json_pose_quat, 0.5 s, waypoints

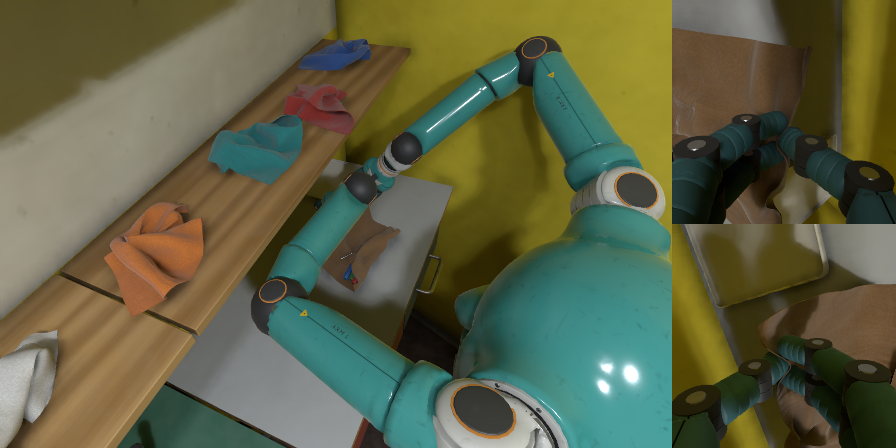R 587 -201 941, 58 6 -81, -82 1 -58, 0, tips 0 -5 146, 12 4 147, -12 4 148. L 590 -66 940, 59 -8 -80, 81 1 59, 0, tips 0 5 146, 12 -6 147, -12 -6 148. Base. Camera 50 418 1659, 50 -49 -71, -75 -66 -7
{"right": {"position": [0.587, -0.201, 0.941], "rotation": [0.236, -0.676, 0.671, -0.193], "gripper": 0.000, "thumb": [0.000, -0.005, 0.146], "index": [0.012, 0.004, 0.147], "middle": [-0.012, 0.004, 0.148]}, "left": {"position": [0.590, -0.066, 0.940], "rotation": [0.248, 0.677, 0.665, 0.193], "gripper": 0.000, "thumb": [0.000, 0.005, 0.146], "index": [0.012, -0.006, 0.147], "middle": [-0.012, -0.006, 0.148]}, "base": [0.000, 0.000, 0.000]}

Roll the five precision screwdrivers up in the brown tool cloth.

{"right": {"position": [0.557, -0.201, 0.947], "rotation": [0.255, -0.673, 0.661, -0.211], "thumb": [0.000, 0.003, 0.143], "index": [0.012, -0.002, 0.144], "middle": [-0.012, -0.004, 0.144]}, "left": {"position": [0.561, -0.060, 0.950], "rotation": [0.263, 0.673, 0.658, 0.211], "thumb": [0.000, -0.005, 0.142], "index": [0.012, 0.002, 0.144], "middle": [-0.012, 0.002, 0.144]}}
